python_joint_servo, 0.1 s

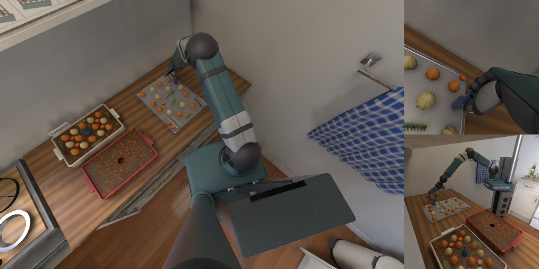R joints -12 56 81 3 3, 735 164 67, 4 4 -100, 98 17 5, 15, tips 15 29 125, 21 60 125, 4 57 125. Torso joints 644. Base. Camera -6 159 790, 35 -9 -93, -25 -97 0
arm.servo_j([-0.215, 0.983, 1.417, 0.045, 0.048])
arm.gripper.move(0.015)
arm.move_thumb(0.015, 0.029, 0.125)
arm.move_index(0.021, 0.060, 0.125)
arm.move_middle(0.004, 0.057, 0.125)
torso.move(0.644)
base.move(0.000, 0.000, 0.000)

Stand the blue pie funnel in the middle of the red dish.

arm.gripper.move(0.012)
arm.move_thumb(0.015, 0.029, 0.124)
arm.move_index(0.021, 0.059, 0.125)
arm.move_middle(0.004, 0.052, 0.125)
base.move(0.000, 0.000, 0.001)
